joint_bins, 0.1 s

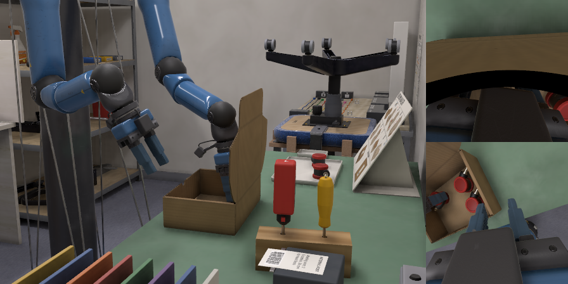R joints 14 -4 110 19 -84 -8, 494 -244 180, 43 23 -88, -1 -97 -26, 35. L joints -24 19 61 -6 -68 29, 547 32 41, 23 1 -97, 6 -100 0, 62. Torso joints 802. Base. Camera 1255 -1111 486, -56 80 -22, 82 57 0

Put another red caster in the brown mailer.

128 128 128 128 128 128 95 126 126 139 124 119 129 168 128 128 128 128
